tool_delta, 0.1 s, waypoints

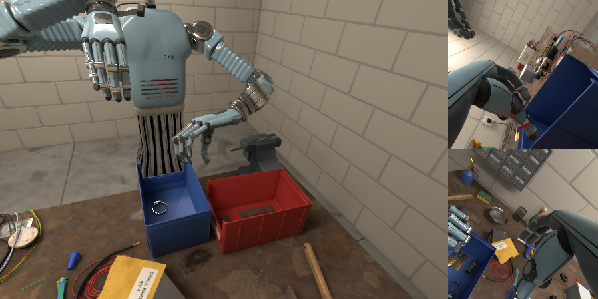R -223 181 534, 0 100 0, 37 0 -93, 108, tips 16 23 126, 25 155 127, 7 155 127, -11 156 122, -28 156 103. L -54 363 519, -6 89 -44, 87 26 42, 49, tips 16 -56 128, 25 -122 127, 6 -122 127, -11 -123 122, -28 -126 106. Camera 543, 3 54 84, 100 -6 0

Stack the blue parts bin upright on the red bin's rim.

R500499500500500500500 L500495510501500504499t500501499i500500500m500500500r500500500l500500500
